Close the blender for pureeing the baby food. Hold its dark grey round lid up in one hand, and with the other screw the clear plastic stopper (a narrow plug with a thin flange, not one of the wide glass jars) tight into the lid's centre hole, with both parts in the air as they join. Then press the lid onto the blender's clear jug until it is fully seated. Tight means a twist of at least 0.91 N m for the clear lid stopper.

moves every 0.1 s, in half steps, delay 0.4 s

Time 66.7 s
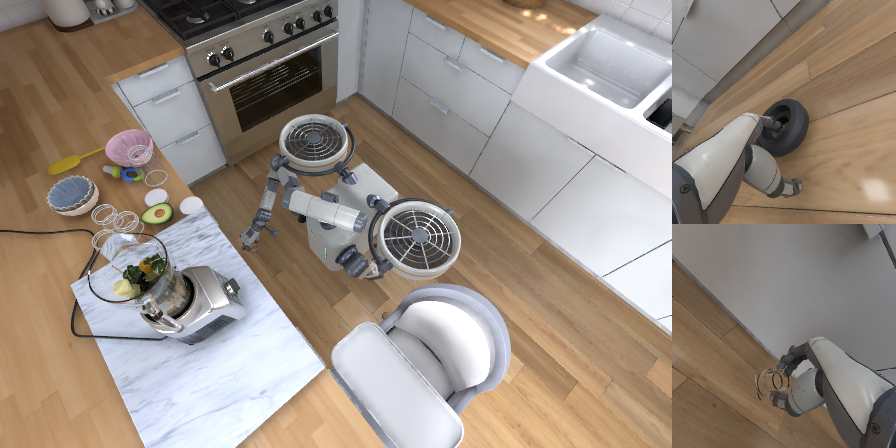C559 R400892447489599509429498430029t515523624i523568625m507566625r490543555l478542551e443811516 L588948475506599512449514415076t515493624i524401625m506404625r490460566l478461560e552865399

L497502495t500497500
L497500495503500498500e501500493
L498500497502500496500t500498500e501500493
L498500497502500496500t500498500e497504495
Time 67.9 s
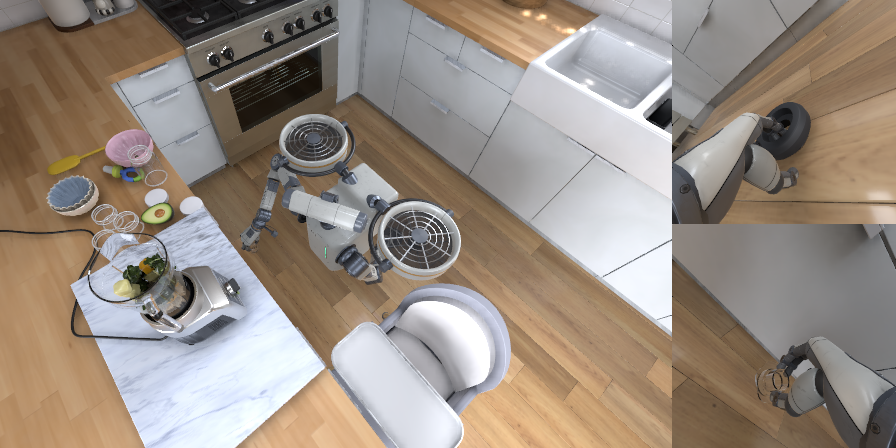C559 R400892447489599509429498430029t515523624i523568625m507566625r490543555l478542551e443811516 L586949473510598517450520416049t516474623i524410626m506411625r490460564l479461558e551866395

Rt502524493 Lt501489496i500510498m500510498
Lt500496498i499502500m500502499r500500501l500500501
Lt500500499i499497501m500497500
Lt500502499i499495500m500495500
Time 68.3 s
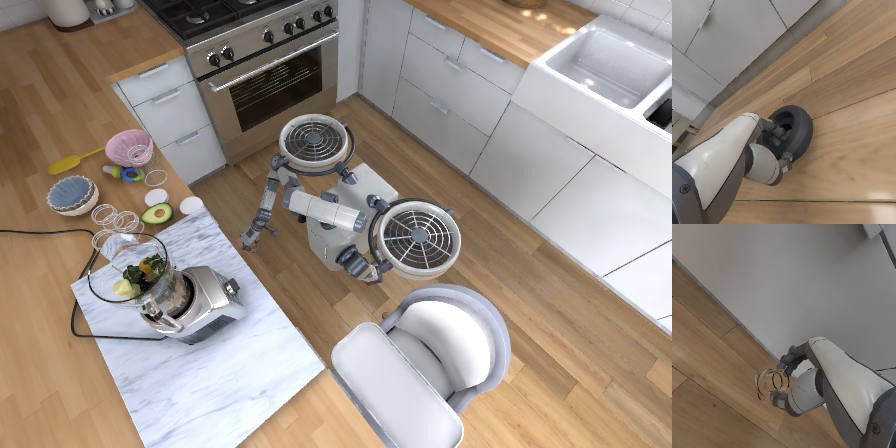C559 R400892447489599509429498430029t515523624i523568625m507566625r490543555l478542551e443811516 L586949472511598518450521416017t517456619i523424626m506424624r490460561l479461555e551866395

Lt500505500i500495500m500495500
Lt500504501
Lt499513503i501500500m500499500r500500502l500500501
Lt498517505i501504500m500503501l500500502
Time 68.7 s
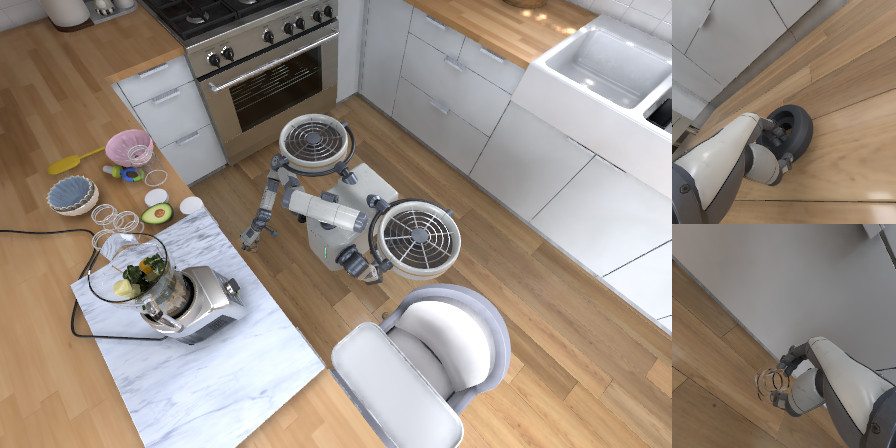C559 R400892447489599509429498430029t514523624i523568625m507566625r490543555l478542551e443811516 L586949472511598518450521416019t518457619i523422626m506423624r490460561l479461555e551866394

Lt498517504m500504501r500499503l500500503
Lt499512503r500500502l500500502
Lt500507501r500500502l500500502
L501500502i500501499
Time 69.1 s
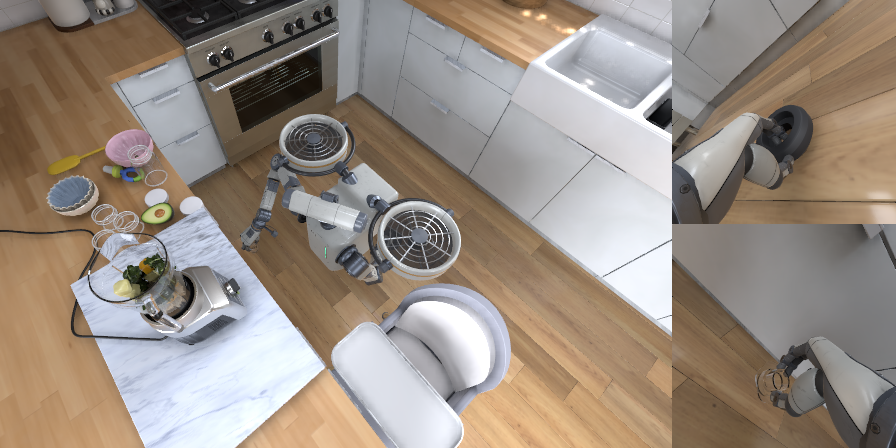C559 R400892447489599509429498430029t514523624i523568625m507566625r490543555l478542551e443811516 L586949472511598518450521416030t517463620i523418626m506419624r490460562l479461555e551866395

L502500503i500502499
L503500505502500499500e500498509
L506500506503500498500e500498512
L507502508503500498500t500501500i500499500e498498513
